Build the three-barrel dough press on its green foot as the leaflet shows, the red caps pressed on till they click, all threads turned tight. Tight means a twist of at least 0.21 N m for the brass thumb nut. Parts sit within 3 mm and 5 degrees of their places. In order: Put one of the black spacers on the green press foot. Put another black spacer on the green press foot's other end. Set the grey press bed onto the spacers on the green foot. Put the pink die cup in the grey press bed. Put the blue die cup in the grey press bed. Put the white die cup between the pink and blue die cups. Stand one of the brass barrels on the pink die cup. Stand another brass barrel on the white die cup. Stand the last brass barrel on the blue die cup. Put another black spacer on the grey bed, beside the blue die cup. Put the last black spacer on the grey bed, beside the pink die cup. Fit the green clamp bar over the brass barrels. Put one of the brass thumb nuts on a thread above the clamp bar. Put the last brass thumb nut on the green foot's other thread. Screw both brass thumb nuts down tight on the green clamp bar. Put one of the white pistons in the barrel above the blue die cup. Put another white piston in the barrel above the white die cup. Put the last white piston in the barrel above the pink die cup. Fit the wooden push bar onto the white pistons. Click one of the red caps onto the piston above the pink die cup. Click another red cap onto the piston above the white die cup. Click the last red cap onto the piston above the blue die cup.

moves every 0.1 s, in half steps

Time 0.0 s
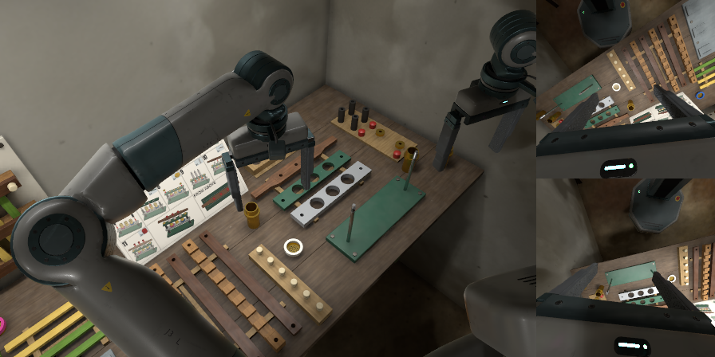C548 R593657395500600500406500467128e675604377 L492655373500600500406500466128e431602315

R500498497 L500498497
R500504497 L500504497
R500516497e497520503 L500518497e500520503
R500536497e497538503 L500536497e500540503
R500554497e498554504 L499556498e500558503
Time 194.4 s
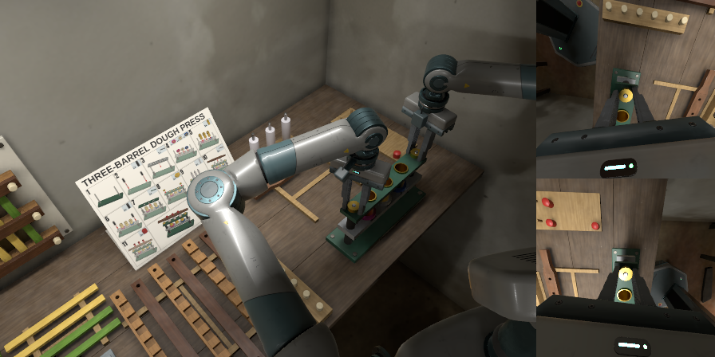C548 R591709449500600500549500413029e667636409 L541709404500600500419500559031e463658374

R499498496499642498500 L497498497500588500500
R499498496499622498500
R499496496499582498500
hold
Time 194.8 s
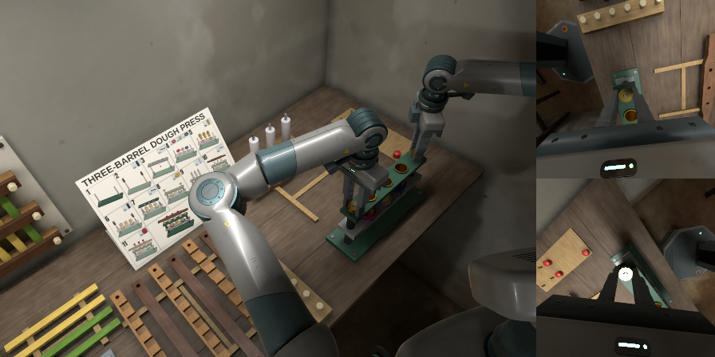C548 R591709449500600500490500401029e666632407 L541709404500600500439500579031e464660375

hold
hold
hold
R497498497498500501510 L497500497500498500510
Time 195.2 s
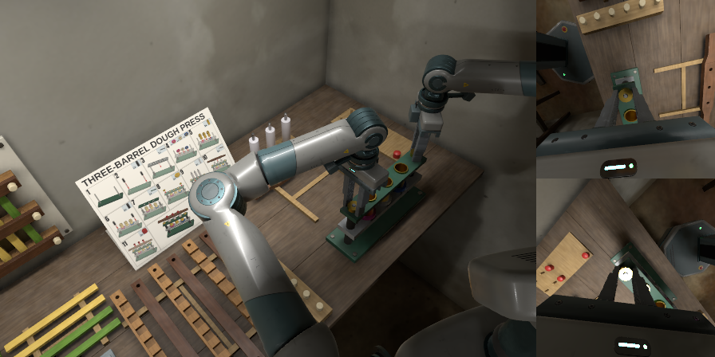C548 R591709449500600500486500401029e665632407 L541709404500600500439500579032e464660375

L497500497500498500508
hold
R500498497500492500500 L500498497500492500500
R500498497500456500500 L500498497500456500500e500486497
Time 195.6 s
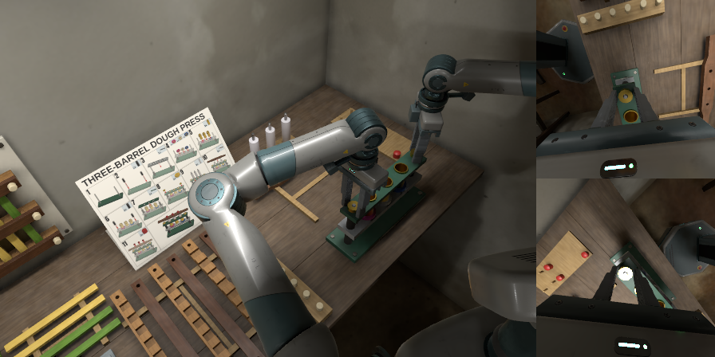C548 R591709449500600500489500401039e665632407 L541709404500600500437500578039e464660375

R500496497500414500500 L500496497501414502500
R500498497500382500500 L500496497501380502500
R499496498502366499500e502528512 L500498497500366500500
R499498498502360499500 L499498498500360500500
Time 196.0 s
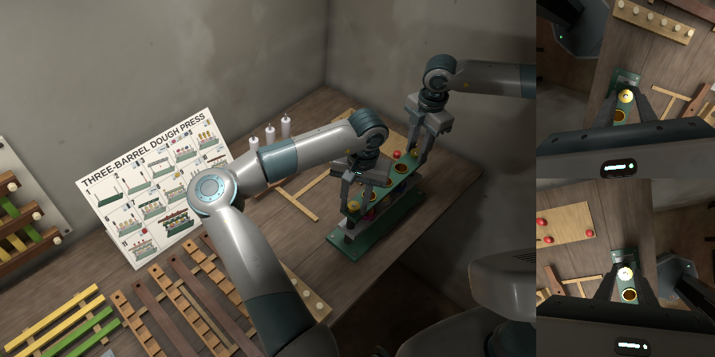C548 R591709449500600499548499412039e666635409 L541709404500600500404500527039e464656374

R499498498502358499500 L499498498502358499500
R499498498500358500500e501526510 L497498497502358499500e498470491
R500498497500358500500 L500498497502358499500
R500498497500358500500 L500498497500358500500
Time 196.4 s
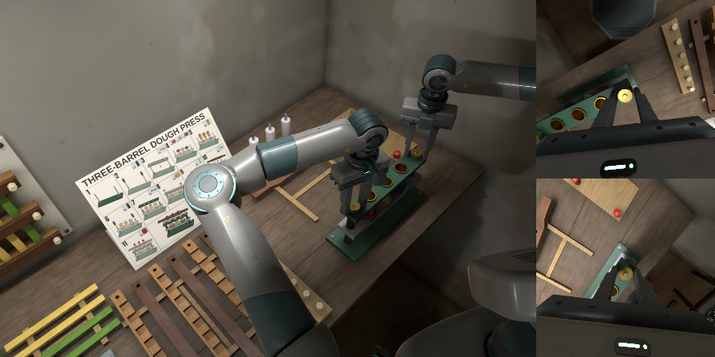C548 R591709449500600500596499472039e667639410 L541709404500600500413500451039e463651372

R500498497500358500500 L500498497500358500500
R499498498500358500500e501524510 L499498498500358500500e501468489
R499498498500358500500 L499498498502358499500
R499498498500358500500 L497498497502356499500
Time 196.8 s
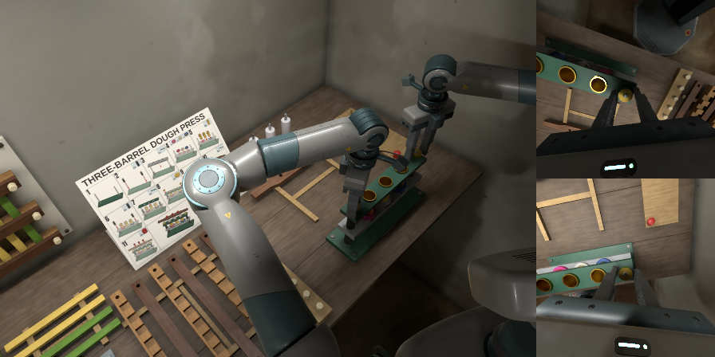C548 R591709449501600500588499548039e667643411 L541709404500600500473500404039e463646371

R499498496500356500500 L499498496502356499500
R500498497500356500500e499522508 L500498497500358500500e505464488
R499498498500358500500 L499498498500358500500
R499498498500358500500 L499498498500358500500
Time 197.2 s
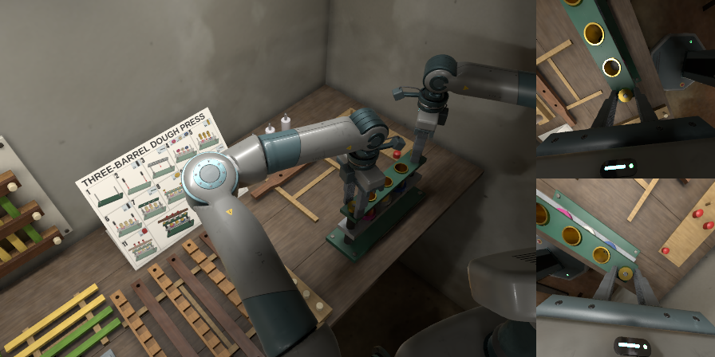C548 R591709449500600500528500596039e668647412 L541709404500600500549500413039e464640369

R497498497500358500500 L499498496500358500500
R500496497500358500500e498520507 L500498497502358499500e508460485
R500498497500358500500 L499498498502358499500
R500496497500358500500 L499498498500358500500
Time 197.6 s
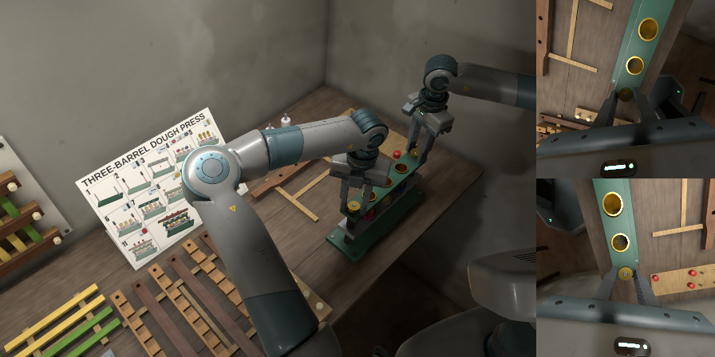C548 R591709449500600500452500588039e668650413 L541709404500600500596500473039e465633366

R499498496500358500500e495516507 L499498498500358500500
R497498497500358500500 L500498497500358500500
R499498498500358500500 L499498498500358500500e520452483
R499498498500356500500 L499498496500358500500
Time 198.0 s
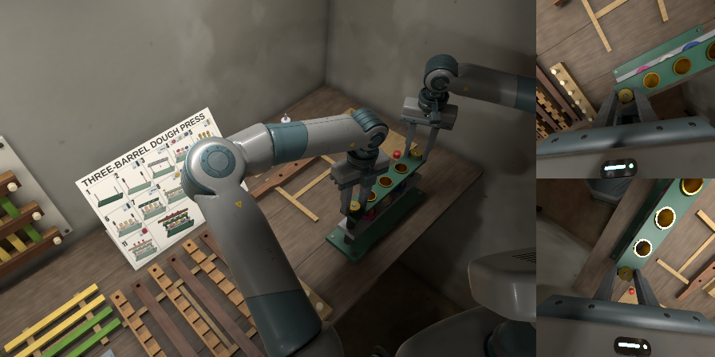C548 R591709449500600500404500528039e668652414 L541709404500600500587500549039e468626364

R500498497500356500500 L497496497500356500500
R500498497500358500500e492516506 L499498496500356500500
R499498498500366500500 L499498498501364502500
R499498498502402499500 L499498498501402502500
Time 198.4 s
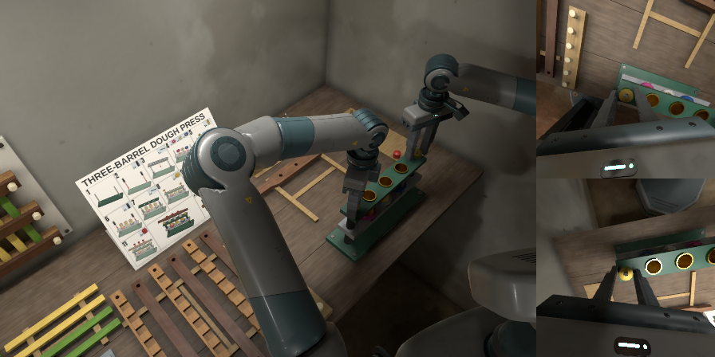C548 R591709449500600499411499454039e668655414 L541709404500600500528500596039e471618360

R497498497502442499500 L499496498500444500500
L499498498
hold
hold
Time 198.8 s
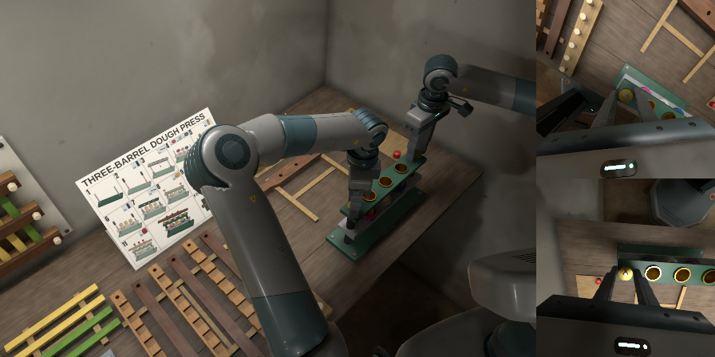C548 R591709449500600500421500439039e668656415 L541709404500600500513500599039e473616359

hold
R500498497500502500461 L499498496500500500461
R500500497 L499500496
hold
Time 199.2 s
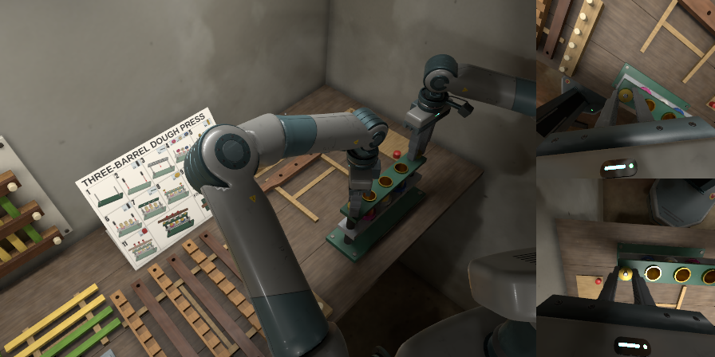C548 R591709449500600500420500440029e668656415 L541709404500600500512500599031e473616359

R500498497500508500500 L499498496500508500500
R500498497500544500500 L499498496500544500500
R500498497500586500500 L499498496500586500500
R499498498500618500500e499488498 L499498496500620500500e475544521
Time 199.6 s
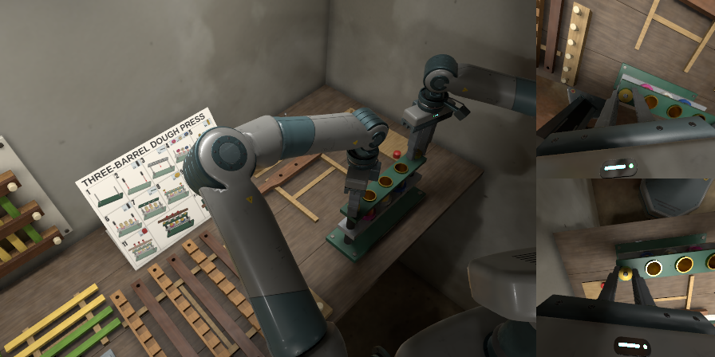C548 R591709449500600500407500463029e668655415 L541709404500600500538500593031e472618360

R499498498500634500500 L499498496500636500500
R499498498501640502500 L499498496500642500500
R499498498501642502500e497484497 L499498496500642500500
R500498497500642500500 L499498496500644500500
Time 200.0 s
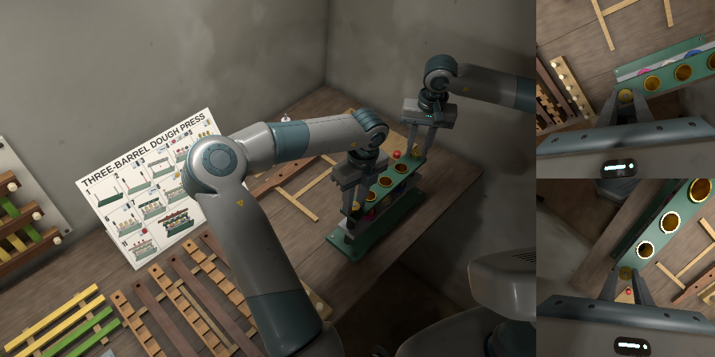C548 R591709449500600500407500538029e668653414 L541709404500600500591500541031e468625364

R500498497500642500500 L499498496500644500500
R500498497500642500500 L499498496499644498500e483548517
R500498497500644500500 L499498496499644498500
R500498497500644500500e496478495 L499498496500644500500
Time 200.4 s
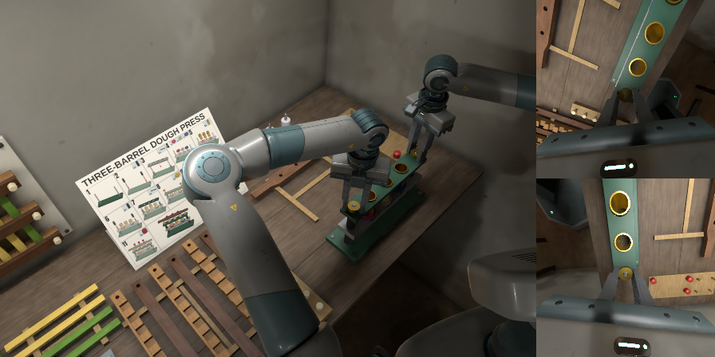C548 R591709449500600500461500592029e668650413 L541709404500600500593500464031e466632366

R499498498500644500500 L499498496500644500500
R500498497500642500500 L498498494500644500500
R500498497500642500500 L498498494500644500500
R500498497500642500500 L497498497498644501500
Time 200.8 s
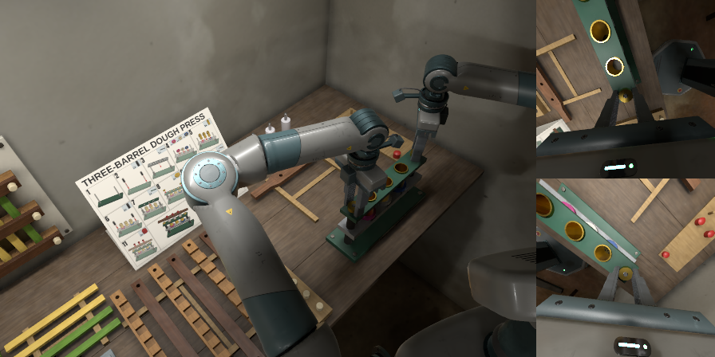C548 R591709449500600500537500593029e668647412 L541709404500600501540500409031e464639369

R500498497500642500500e492480496 L497498497498644501500e496542514
R500498497500644500500 L497498497498644501500
R500498497500644500500 L497498497500642500500
R500498497500644500500 L497498497500642500500
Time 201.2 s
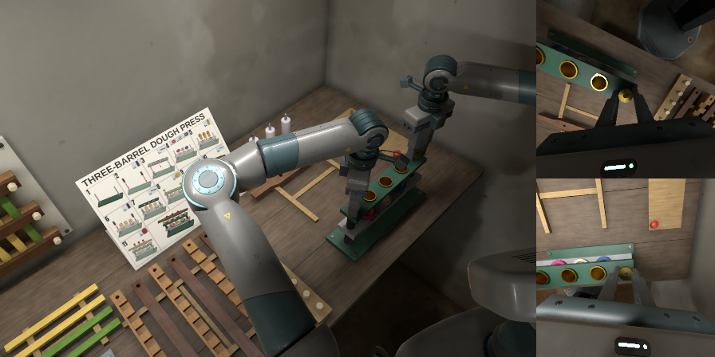C548 R591709449500600500592500539029e668644411 L541709404500600500464500407031e463646371

R500498497500642500500 L497498497500642500500e499536511
R500498497500642500500 L497498497498642501500
R500498497500642500500e491474495 L497498497498642501500
R500498497500642500500 L497498497500642500500
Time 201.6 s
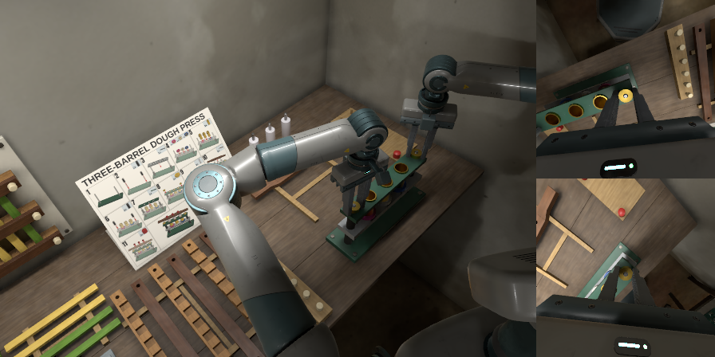C548 R591709449500600500593500462029e667640410 L541709404500600500408500460031e463651372

R500498497500642500500 L497498497500642500500
R500498497500642500500 L497498497500642500500
R500498497500644500500e488474492 L497498497500642500500e505528509
R500498497500644500500 L497498497501644502500
